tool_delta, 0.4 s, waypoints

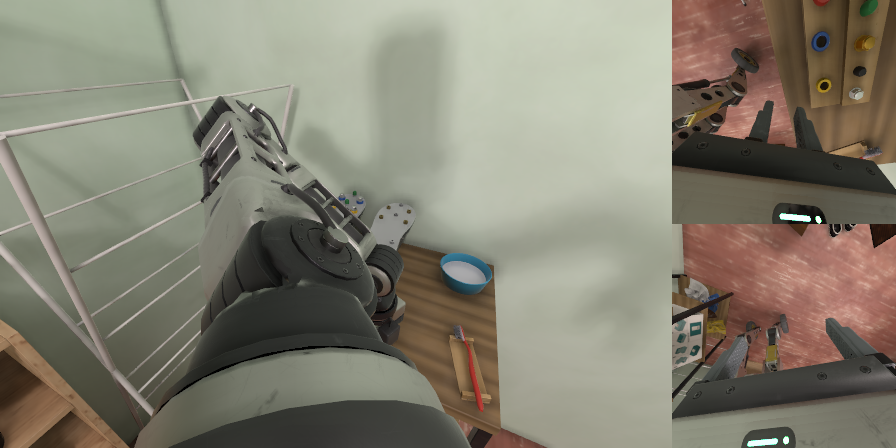R 383 286 -293, 0 100 0, 18 0 -98, 110. L 63 485 311, 0 100 0, 77 1 64, 30. Base. Head 80 32. Camera 548, 0 53 85, 100 0 0

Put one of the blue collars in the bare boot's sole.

R500500500500500500500 L500500500 B576509628 E498500
